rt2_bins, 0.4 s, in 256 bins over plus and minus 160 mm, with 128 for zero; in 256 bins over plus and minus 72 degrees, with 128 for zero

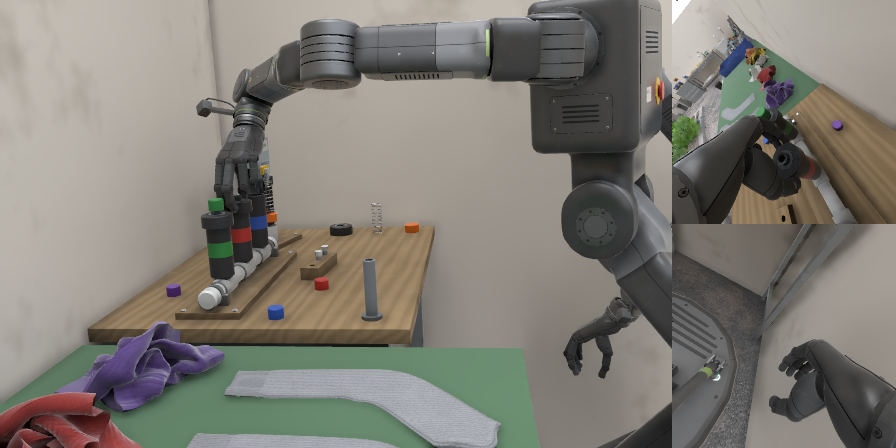R 59 -280 477, 0 0 -100, 100 0 0, 40, tips 15 20 124, 21 74 126, 4 75 125, -12 75 122, -28 77 109. L 563 304 957, 0 0 -100, 26 -96 0, 50, tips 15 -13 125, 23 -78 125, 6 -78 125, -10 -40 66, -21 -39 60. Base. Camera -282 1353 1180, 51 -84 -20, -86 -51 -6

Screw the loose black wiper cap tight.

0 128 128 128 128 128 128 149 128 128 128 128 128 128 128 128 128 128 128 128 128 128 128 129 129 128 128 128 53 169 129 113 125 127 133 127 128 133 126 128 128 126 129 128 126 128 128 128
